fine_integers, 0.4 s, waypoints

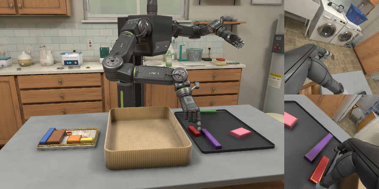R 481 -416 850, 7 7 -99, 71 -71 0, 55, tips 13 -7 104, 13 86 105, 6 37 62, -8 34 55, -18 33 50. L 510 195 1155, 41 -85 -33, -78 -52 36, 81, tips 13 10 103, 18 -89 104, 3 -89 105, -11 -90 102, -24 -88 86. Base. Camera 728 -1222 1221, -50 82 -29, 85 52 -1
48085,-41635,85031,-28644,-11837,-1431,5544,1304,-696,10436,1289,8556,10501,562,3661,6176,-797,3365,5522,-1831,3276,4959,51002,19536,115479,19341,-7361,10704,8060,1265,1029,10332,1775,-8899,10427,334,-8948,10526,-1056,-9014,10208,-2364,-8787,8574,0,0,0

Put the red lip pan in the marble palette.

48124,-40859,83495,-28720,-11770,-1457,5521,1257,-665,10461,1267,8517,10560,563,3661,6185,-796,3365,5530,-1821,3277,4966,51018,19588,115452,19332,-7365,10714,8060,1265,1029,10332,1775,-8898,10427,334,-8947,10526,-1057,-9014,10208,-2364,-8787,8575,1,2,3
